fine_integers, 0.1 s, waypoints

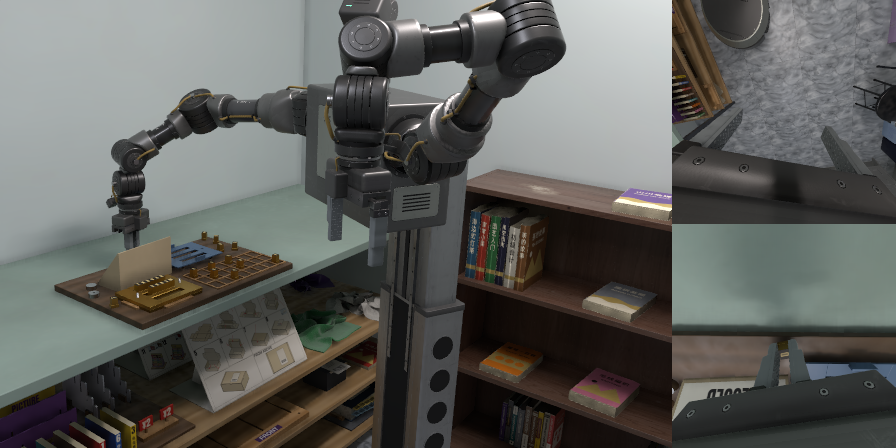R 461 -617 46, 0 0 -100, -78 -62 0, 14. L 383 504 420, 0 0 -100, 0 100 0, 110. Base. Camera 888 1362 762, -46 -84 -30, -88 47 4
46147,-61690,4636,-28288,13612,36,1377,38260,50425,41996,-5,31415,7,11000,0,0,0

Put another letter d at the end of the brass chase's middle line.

46147,-61690,7636,-28255,13687,5,0,38267,50392,41985,-5,31415,11,11000,-3,-1,1
